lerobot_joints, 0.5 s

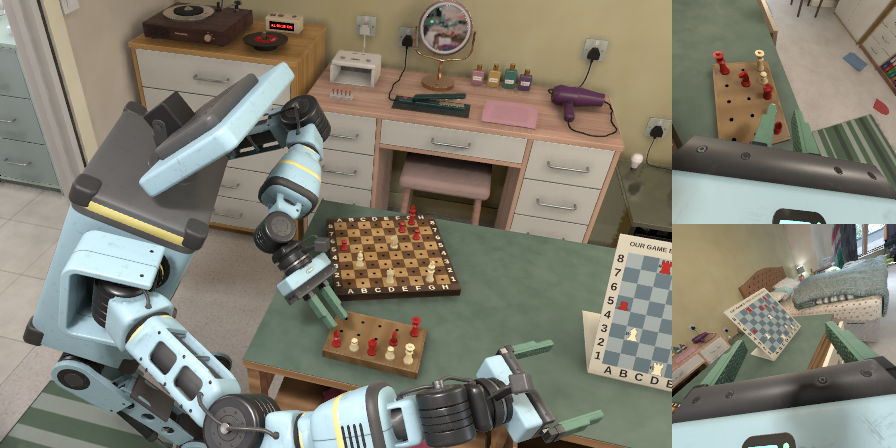R joints 101 46 -37 54 -82 38 -32, 787 -454 1168, 93 35 -8, 34 -93 -15, 110. L joints 140 -4 -104 107 -129 58 93, 448 -199 1025, 60 -52 -61, -65 -76 1, 23. Torso joints 396. Base. Camera 431 -981 1848, 1 80 -60, 100 0 2
{"right_j1.pos": 100.5, "right_j2.pos": 45.7, "right_j3.pos": -36.8, "right_j4.pos": 54.3, "right_j5.pos": -81.6, "right_j6.pos": 37.7, "right_j7.pos": -31.6, "right_grip.pos": 100, "left_j1.pos": 140.4, "left_j2.pos": -4.3, "left_j3.pos": -103.5, "left_j4.pos": 107.0, "left_j5.pos": -129.2, "left_j6.pos": 57.7, "left_j7.pos": 92.6, "left_grip.pos": 21, "t1.pos": 396.2, "forward.pos": 0.0, "left.pos": 0.0, "turn_left.pos": 0.0}

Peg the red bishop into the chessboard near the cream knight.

{"right_j1.pos": 100.4, "right_j2.pos": 45.7, "right_j3.pos": -36.7, "right_j4.pos": 54.3, "right_j5.pos": -81.5, "right_j6.pos": 37.6, "right_j7.pos": -31.7, "right_grip.pos": 100, "left_j1.pos": 139.4, "left_j2.pos": -4.6, "left_j3.pos": -104.0, "left_j4.pos": 106.8, "left_j5.pos": -130.2, "left_j6.pos": 57.6, "left_j7.pos": 92.6, "left_grip.pos": 21, "t1.pos": 397.0, "forward.pos": 0.0, "left.pos": 0.0, "turn_left.pos": 0.0}
